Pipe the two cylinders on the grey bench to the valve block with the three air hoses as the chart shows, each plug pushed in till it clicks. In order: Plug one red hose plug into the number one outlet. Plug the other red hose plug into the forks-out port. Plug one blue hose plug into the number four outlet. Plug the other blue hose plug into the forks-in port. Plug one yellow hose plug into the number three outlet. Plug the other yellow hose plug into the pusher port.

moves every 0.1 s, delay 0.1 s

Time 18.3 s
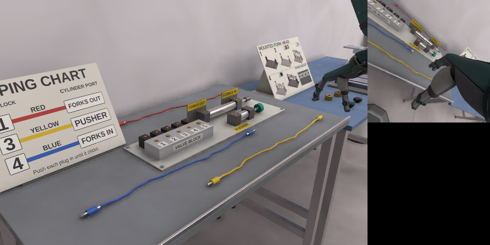C523 R623595507499600500448500585096t515488623i521606624m504606625e619465520

hold
Rm500498500
Ri498500500m500481499
Ri496500500m500456485
Ri495500500m501444462
Ri496500500m502456456
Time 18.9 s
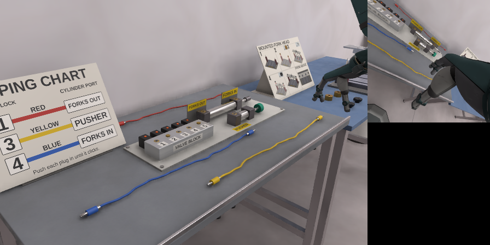C523 R623595507499600500448500585082t515488623i518606624m504564611e619465520

Rm502480467
Rm501495485
Rm501498493
Rm500500495
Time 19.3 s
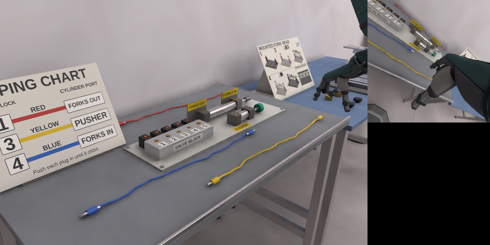C523 R623595507499600500448500585072t515488623i516605624m506543577e619465520

B501500503
B502500509
B505500519
B507500530
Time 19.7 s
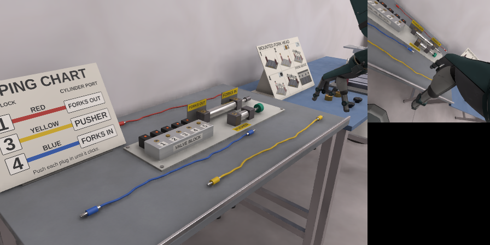C523 R620595506499600500445500583072t515488623i516605624m506544574e617465520

B510500540
R499500500 B511501548
B514501556
B515501563
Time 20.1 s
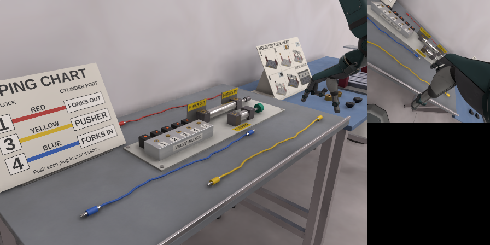C523 R608595502499600500433500574072t515488623i516605624m506544574e604465515

B517501569
B518501576
R500500499 B520501579
B520502583
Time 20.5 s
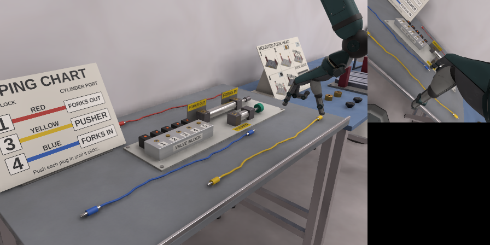C523 R591595493499600499419500558072t515488623i516605624m506544574e585465506

B521502585
B521502586
B521502584
B520502583
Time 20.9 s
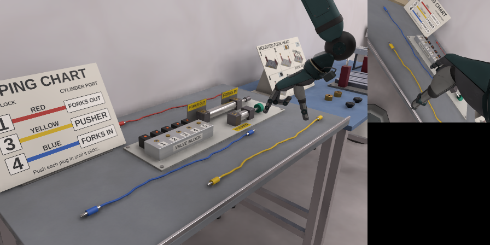C523 R576595481500600499408500539072t515488623i516605624m506544574e565465489

B520502581
B519502577
B518501571
B516501565
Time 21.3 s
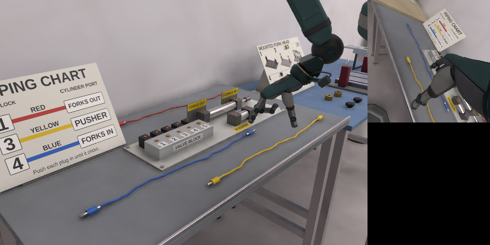C523 R564595465500600499402500518072t515488623i516605624m506544574e552465471

B514501560
B512501552
R500500500 B510501543
B508501533
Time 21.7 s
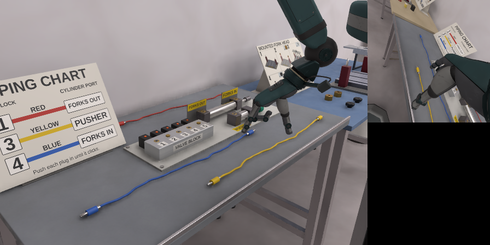C523 R557595452500600499400500502072t515488623i516605624m506544574e545465457

B506501524
B504501514
R500500501 B502501504
B504501492
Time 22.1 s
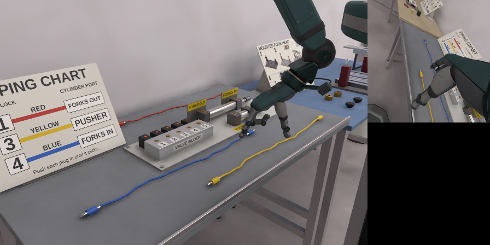C523 R556595449500600499400500498072t515488623i516605624m506544574e543465452

B509500479
B516500465
B521500452
R499500501 B526499440
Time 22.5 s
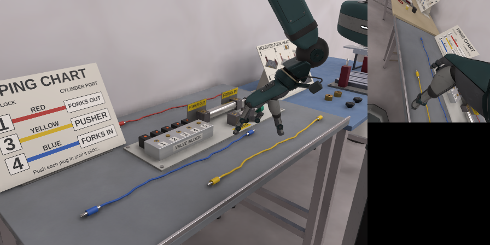C523 R549595457500600500400500508072t515488623i516605624m506544574e538465460

B530498430
B534498422
B537497419
B538497414
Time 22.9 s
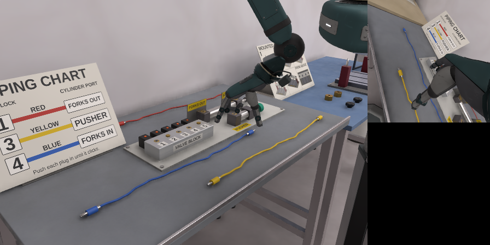C523 R538595478500600500404500529072t515488623i516605624m506544574e528465482

R500500501 B539497413
B538497415
B537497418
B534497424
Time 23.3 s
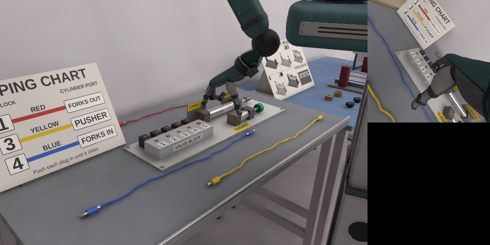C523 R531595500500600500412500548072t515488623i516605624m506544574e522465509

B531497433
B526498442
B521498455
B516499466
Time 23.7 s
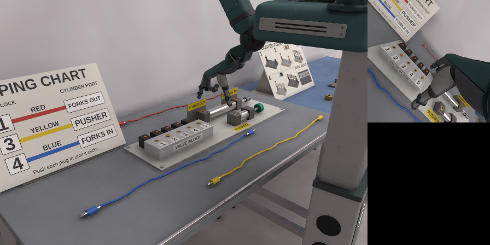C523 R529595518500600500422500562072t515488623i516605624m506544574e522465529

B510499480
R500500499 B504499492
hold
hold
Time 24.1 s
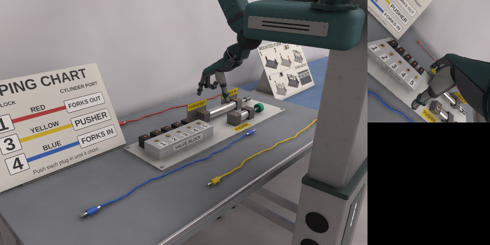C523 R529595522499600500424500565072t515488623i516605624m506544574e522465533

hold
hold
R500501500 B500500500
R500505500e500506500
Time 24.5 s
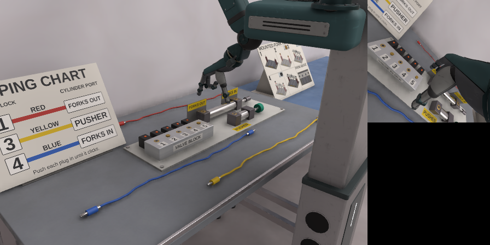C523 R529595522500600500424500565072t515488623i516605624m506544574e522465533

R500514500e500514500
R500522500e500522500
R500526500e499527500
R500526500e499527501
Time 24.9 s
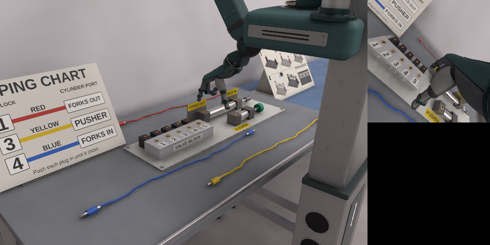C523 R529603522500600500424500565072t515488623i516605624m506544574e521473533

R500523500e500524501
R500518500e501518500
R500511500e502509499
hold
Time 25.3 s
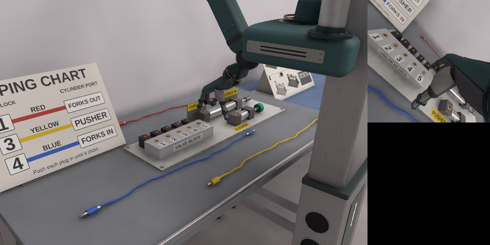C523 R529611522499600500424500565072t515488623i516605624m506544574e521481533

hold
hold
hold
R499500501t500501501i500498501
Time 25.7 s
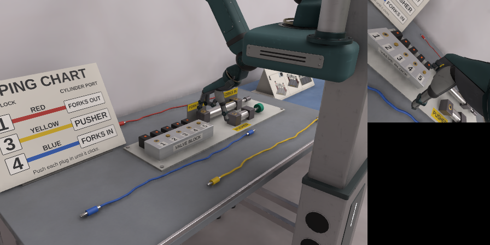C523 R529611522500600500424500565072t515488623i516605624m506544574e522481533

R492500504500499500500t500512501i500483501
R482501508500498500500t500513501i500484501
R470502513500497500500t500513501i500487500
R461503517499497501500t500508500i500489500
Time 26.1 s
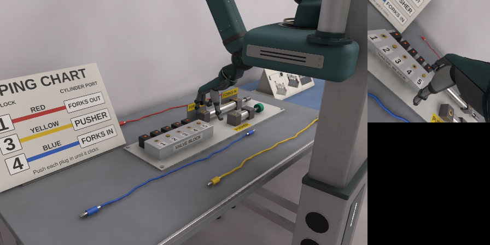C523 R522612525499600500422500563051t515501626i516589625m506544574e521477531

R455504520498500502500t500505498i500487500
R452506522497502503500t500510499i500487500
R451506524497504504500t500511500i500488500
R451507524496505505500t500512500i500489500
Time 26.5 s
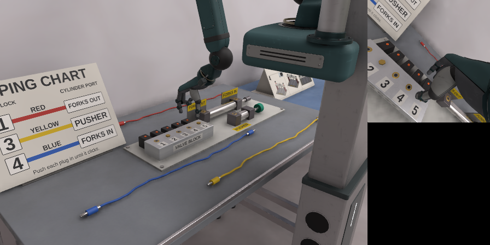C523 R503614534496600496424499565034t515510624i516575625m506544574e520474527

R452507524496506505500t500511500i500495500
R452508524496506505500t500510500i500495500
R452508525496506504500t500510500i499497500
R452509525496506504500t500502500i500494499
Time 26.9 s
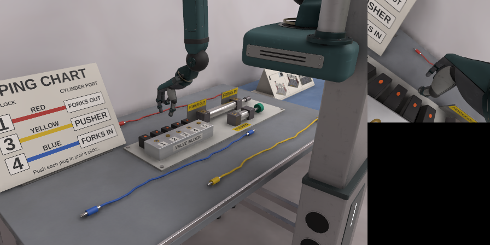C523 R482617543489599490429499571019t515522624i516568626m506544574e517478526

R453508525496506505500t501517496i502480494m500500498
R454509524496506505500t500504499i500495499m500499500
R456509523496506504500t501518495i502486495m500500498
R459508522496506504500t499495502i498512503m500500501
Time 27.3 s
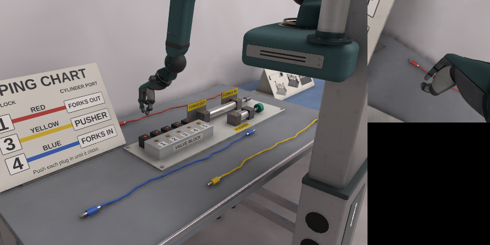C523 R463621553483597485436500577002t516532622i516556623m506543574e515486526

R464506519497505504500
R470506516498504503500t499491503
R477505513499503503500
R484503510499502502500
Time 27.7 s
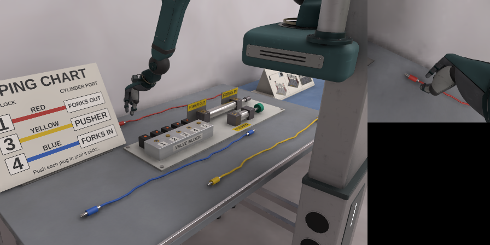C523 R449624559478596483441501581012t515528624i515566625m506544574e513495527

R491501505
R497500502500501501500
hold
hold
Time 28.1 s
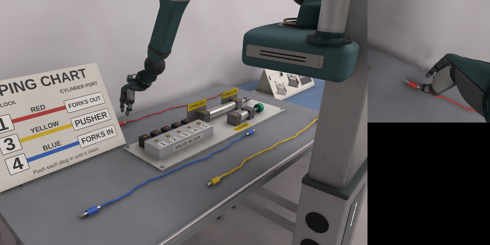C523 R447624561476596483442500581013t515527625i515566625m506544574e513496527

hold
hold
R500500500
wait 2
R497504496500499500500
R494508492500498500500
R492513490500497500500
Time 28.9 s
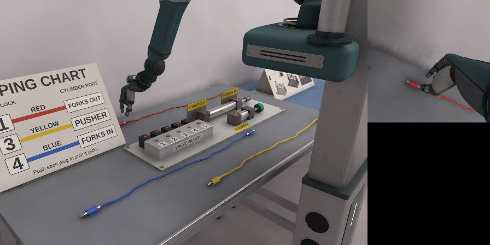C523 R446626559477596482440500580013t515527625i515566625m506544574e512498526

R492516490500497500500
R494518492
R497517495500499500500
R499513498
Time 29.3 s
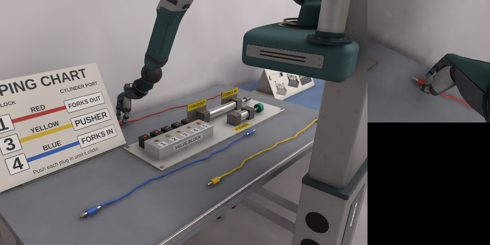C523 R444632556478596482439501579013t515527625i515566625m506544574e511505524

R500509500
R500505500
hold
R500503500
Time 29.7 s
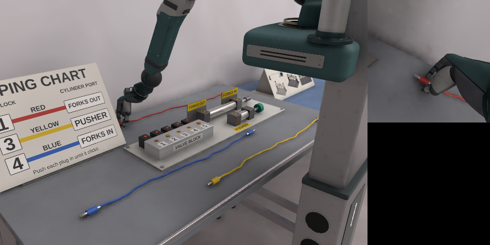C523 R443634556477596482438501579013t515527624i515566625m506544574e511507524

hold
Rt500506500i500496500
hold
Ri500495500
Rt500507499i500495500
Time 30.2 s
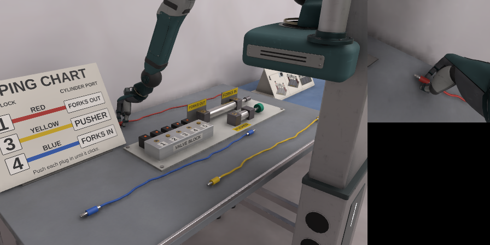C523 R444634556478596482438501579008t515530625i515562625m506544574e511507524

Rt500507499i501495500
Ri501495500
Rt500503499i501498499
Rt500507498i501493498m500500499
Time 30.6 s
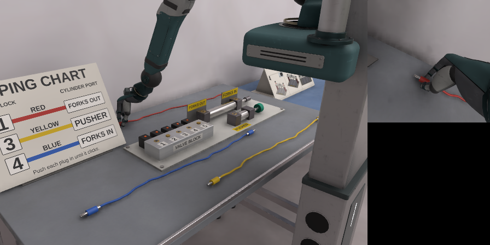C523 R443634556477596482438501579005t516532625i516560626m506544574e511507524

Rt500512496i501489496m500500497
Rt501514496i502488496
Ri502488496m500500497
Rm500500497
